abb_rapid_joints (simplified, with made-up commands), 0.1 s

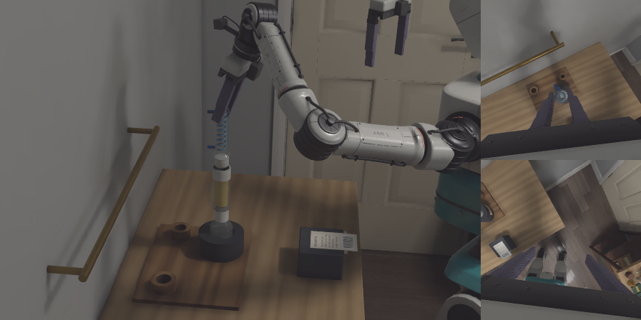R joints 141 15 -112 75 -42 98 -127, 435 -74 423, 0 0 -100, 0 -100 0, 128. L joints 115 64 -78 81 83 -109 35, 506 472 393, 32 12 -94, 34 -94 0, 33. Torso joints 367. Camera -648 1602 1100, 62 -64 -46, -71 -70 2
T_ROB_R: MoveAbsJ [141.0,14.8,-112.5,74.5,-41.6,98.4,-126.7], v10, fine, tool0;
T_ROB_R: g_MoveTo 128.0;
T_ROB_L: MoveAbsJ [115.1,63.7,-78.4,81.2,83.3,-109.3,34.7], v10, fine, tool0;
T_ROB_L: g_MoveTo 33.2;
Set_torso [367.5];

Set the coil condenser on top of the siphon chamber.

T_ROB_L: MoveAbsJ [113.5,65.0,-78.4,83.1,83.4,-107.9,35.4], v80, fine, tool0;
T_ROB_L: g_MoveTo 27.3;
